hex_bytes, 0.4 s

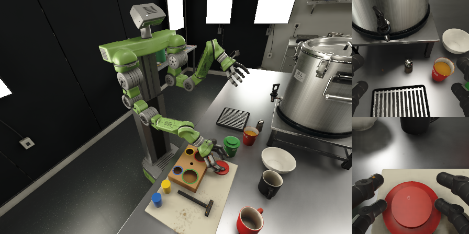R 183 696 503, 70 60 -39, -49 0 -87, 62, tips 18 -39 146, 18 39 147, -18 39 147, -18 -39 147. L 354 412 876, 63 61 -48, -60 -1 -80, 110, tips 18 63 147, 18 -63 147, -18 -63 147, -18 63 147. Base. Camera 751, -5 60 79, 100 8 0

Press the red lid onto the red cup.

7E180484880080080080F8008008008008008008008008008008008008008008008008008001FF800800800800800800800800800800800800800800800
